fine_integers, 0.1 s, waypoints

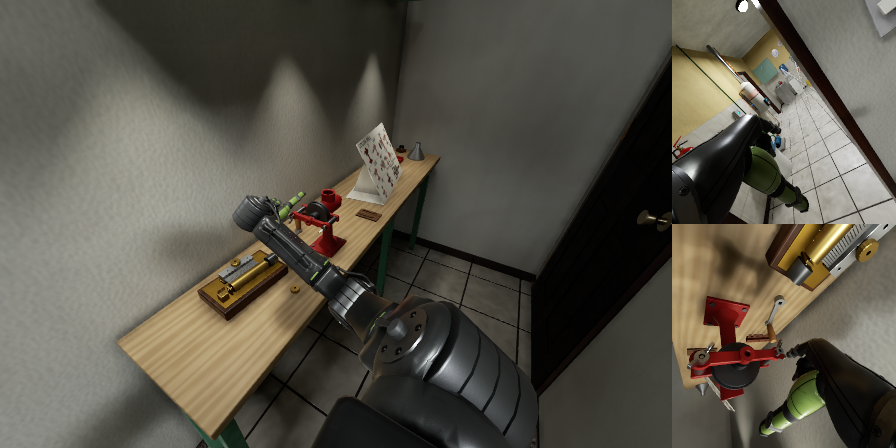R 521 -605 219, -2 -100 0, 65 -2 -76, 72, tips 15 -12 123, 16 106 124, 6 43 74, -10 40 66, -21 39 60. L 533 333 342, 46 1 -89, -89 -1 -46, 72, tips 15 13 123, 15 -106 124, 6 -43 74, -10 -40 66, -22 -39 59. Base. Head -60 34. Camera 68 -76 613, 41 -72 -56, -87 -50 0
52068,-60549,21946,6914,18094,-18301,7190,1522,-1235,12293,1561,10577,12367,644,4333,7378,-968,4025,6577,-2097,3869,5998,53296,33332,34235,-19615,19440,-4730,7220,1501,1258,12289,1511,-10578,12364,635,-4346,7413,-983,-4013,6605,-2155,-3942,5947,0,0,0,-10482,5944

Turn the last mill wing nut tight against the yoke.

49847,-60479,22650,6927,18096,-18314,7167,1523,-1233,12329,1561,10596,12401,644,4324,7363,-970,4029,6539,-2073,3862,6004,53254,33347,34250,-19673,19471,-4752,7295,1506,1258,12291,1513,-10655,12345,633,-4353,7334,-984,-4013,6608,-2137,-3943,5956,-1,44,0,-10332,5960
